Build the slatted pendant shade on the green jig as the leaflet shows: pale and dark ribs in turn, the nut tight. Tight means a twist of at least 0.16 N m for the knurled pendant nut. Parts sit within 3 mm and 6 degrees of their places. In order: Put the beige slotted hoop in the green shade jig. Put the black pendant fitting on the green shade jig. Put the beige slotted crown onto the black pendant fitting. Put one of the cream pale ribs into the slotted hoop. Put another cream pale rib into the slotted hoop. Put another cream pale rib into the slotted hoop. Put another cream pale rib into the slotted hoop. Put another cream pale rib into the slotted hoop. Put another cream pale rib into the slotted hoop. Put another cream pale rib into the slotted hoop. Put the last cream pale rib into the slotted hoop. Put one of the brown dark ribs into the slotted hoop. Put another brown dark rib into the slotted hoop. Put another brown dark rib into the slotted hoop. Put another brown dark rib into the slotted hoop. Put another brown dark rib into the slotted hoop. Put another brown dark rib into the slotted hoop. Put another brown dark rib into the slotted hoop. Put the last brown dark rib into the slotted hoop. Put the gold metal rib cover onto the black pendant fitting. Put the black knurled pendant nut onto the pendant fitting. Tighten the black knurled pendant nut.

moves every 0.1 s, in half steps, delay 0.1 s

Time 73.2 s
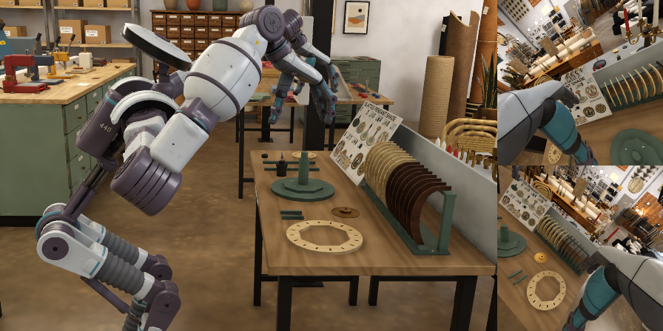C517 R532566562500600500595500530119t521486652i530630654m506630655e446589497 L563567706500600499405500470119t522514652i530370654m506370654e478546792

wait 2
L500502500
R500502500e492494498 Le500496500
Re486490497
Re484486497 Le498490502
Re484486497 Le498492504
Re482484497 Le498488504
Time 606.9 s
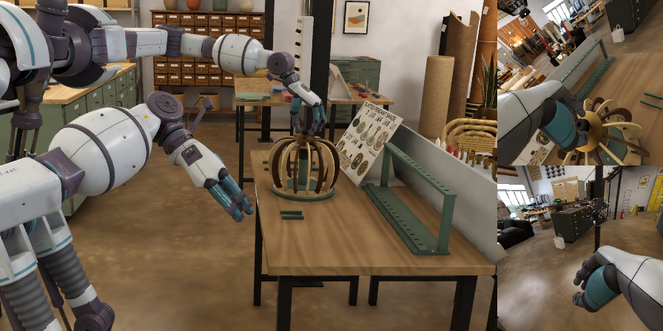C517 R495599487557581513523500403015t521540654i533575655m509575655e390577418 L553601685499600500407499538031t521468653i534416655m509416654e425530737

L500500500501434497500e506494499
L502500499502432499500
L502498499502426499500
L500502500503416501500
L502500499504408500500
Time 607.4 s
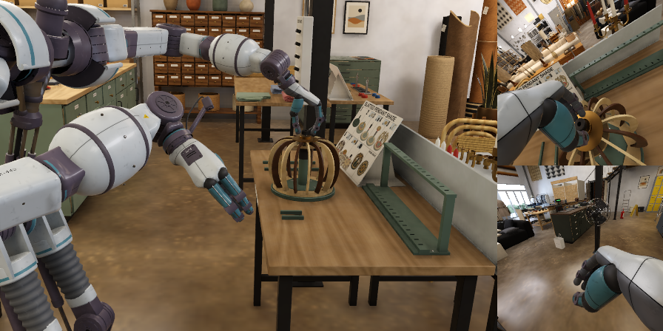C517 R495599487557581513523500403015t521540654i533575655m509575655e390577418 L552601685499600499403499477031t521468653i534416655m509416654e427529736

L504498498504400500500e584486458
L504500498503392501500
L504498498504388503500
L502498499504388503500e602492428
L502500499505388504500
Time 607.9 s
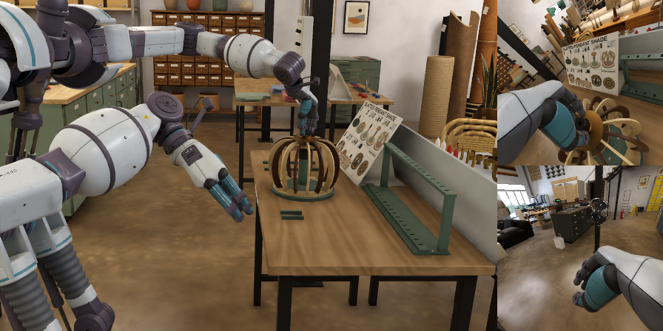C517 R495599487557581513523500403015t521540654i533575655m509575655e390578418 L553601685500600498460498408031t521468653i534416655m509416654e447527725

L503498501505390504500
L500504500505402504500e569510439
L500500500504422503500
L500496500502456504500
hold
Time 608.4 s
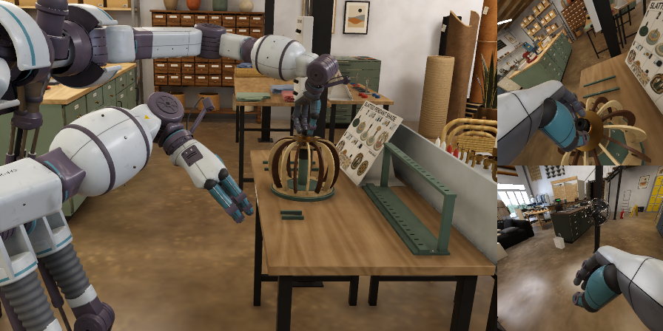C517 R495599487557581513523500403015t521540654i533575655m509575655e390577418 L553601685500600499551499414031t521468653i534416655m509416654e466528709

hold
hold
hold
hold
hold
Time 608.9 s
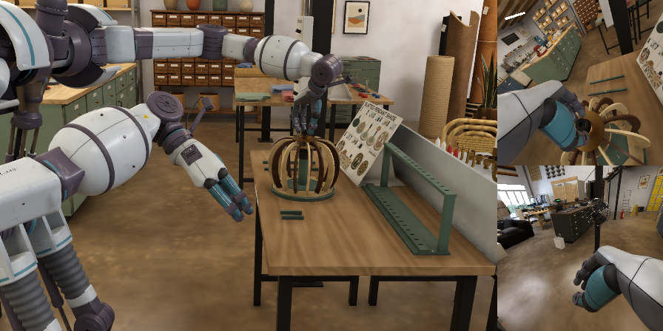C517 R495599487557581513523500403015t521540654i533575655m509575655e390577418 L553600685499600500553500415031t521468653i534416655m509416654e467528708

Li500501500
L500500500t500497500i500504500m500503500
Lt500495500i500505500m500504500
L501502497i500505500m500504500
Lt500496500i500505500m500504500
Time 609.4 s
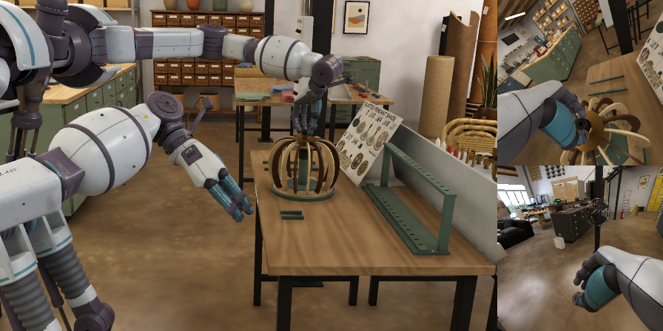C517 R495599487557581513523500403015t521540654i533575655m509575655e390577418 L553601685499600500553500415024t522464653i534421655m509420654e467528708

Lt500501500i500501500m500504500
Lt500502500m500504500
Lt500496499i500504499m500500499
Lt500491498i499506498m500502498
Lt501488497i499507498m500504498
L500500500t501491498i499506498m500504499
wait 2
L500500500499504498500t501493499i499505499m500502499
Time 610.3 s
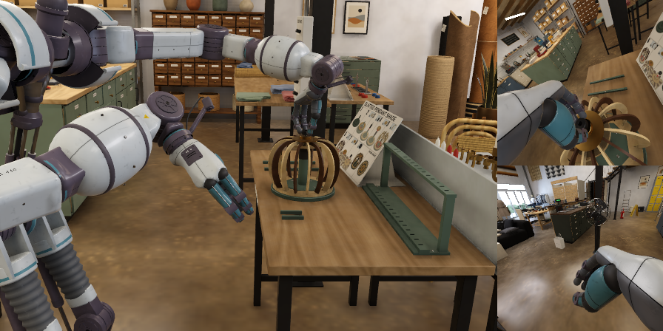C517 R495599487557581513523500403015t521540654i533575655m509575655e390577418 L553601685499600500553500415020t521463653i534423655m509422654e467529708

L500500500499532498500
L499500498500562500500e466488534
L500500500500588500500m500503499
L500500500499604498500t501491498i499507498e431490559
L497500499499610498500t501490497m500504499
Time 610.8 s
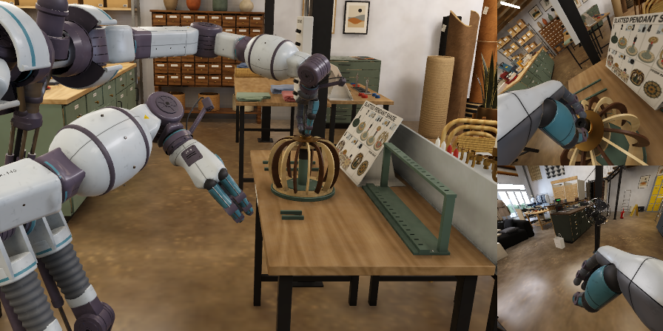C517 R495599487557581514523500403015t521540654i533575655m509575655e390577418 L553601685499600500506500400020t522463653i534422655m509422654e461527714

L497502499499612498500
L497502499497612499500
L499500498496610497500
L499500498496602497500
L498500501496594497500
